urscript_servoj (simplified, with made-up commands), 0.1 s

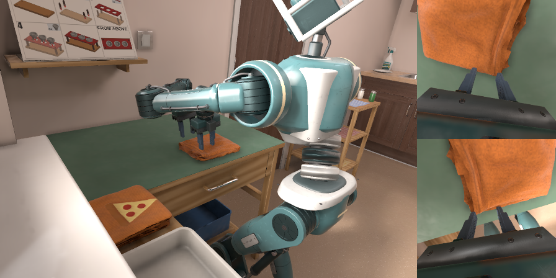R joints 76 -13 -91 82 76 -99 96, 334 133 69, 2 -15 -99, -2 -99 15, 44. L joints 75 35 -82 93 84 -85 -125, 479 124 67, -4 -13 -99, 2 99 -13, 44. Torso joints 351. Base. Camera -417 781 516, 69 -60 -39, -63 -77 7
right: servoj([1.3331, -0.2350, -1.5808, 1.4267, 1.3334, -1.7311, 1.6832])
right: rq_move(152)
left: servoj([1.3070, 0.6119, -1.4343, 1.6168, 1.4616, -1.4782, -2.1776])
left: rq_move(154)
set_torso([0.351])
set_base([0.000, 0.000, 0.0000])

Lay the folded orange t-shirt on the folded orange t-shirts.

right: servoj([1.3251, -0.3324, -1.6001, 1.2792, 1.3476, -1.7588, 1.6381])
left: servoj([1.2684, 0.6851, -1.4073, 1.6330, 1.4710, -1.4126, -2.2475])
set_base([0.000, 0.000, 0.0001])
